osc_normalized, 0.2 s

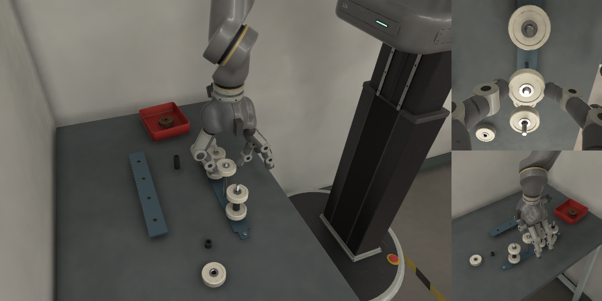R 506 100 114, 0 0 -100, -100 0 0, 41, tips 0 -33 175, 30 95 175, 0 31 177, -30 95 176. Base. Camera 725 641 629, -29 -72 -63, -94 35 2

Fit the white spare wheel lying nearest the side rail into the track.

[0.001, 0.000, -0.066, 0.000, 0.000, 0.000, 0.66, 0.000, 0.000, 0.000, 0.000, 0.000, 0.000, 0.000, 0.000, 0.000, 0.000, 0.000, 0.000, 0.000, 0.000, 0.000]
